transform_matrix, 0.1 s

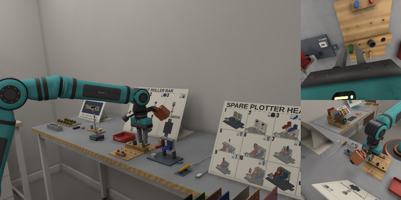R 812 7 57, 0 0 -100, -29 96 0, 26. Camera 286 -1141 491, 45 88 -18, 88 -46 -8
matrix: -0.956 -0.293 0.002 0.812 -0.293 0.956 -0.001 0.007 -0.001 -0.001 -1.000 0.057; gripper: 0.026

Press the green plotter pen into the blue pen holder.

matrix: -0.956 -0.293 0.002 0.811 -0.293 0.956 -0.001 0.007 -0.002 -0.001 -1.000 0.056
